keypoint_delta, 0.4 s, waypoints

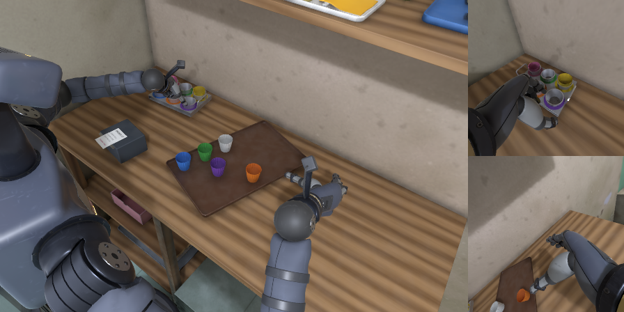R 207 596 517, -12 47 88, 99 14 6, 96, tips 15 -12 123, 21 106 124, 4 106 125, -13 107 122, -28 104 102. L -175 767 1064, 47 86 17, 36 -1 -93, 40, tips 15 -9 125, 15 -84 126, 6 -43 74, -10 -41 66, -22 -39 59. Base. Camera 863, 2 71 70, 100 -3 0

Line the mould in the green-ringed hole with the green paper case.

R500500500 L547504380503494465531494481t500500500i500500500m500500500r500500500l500500500 B500500500
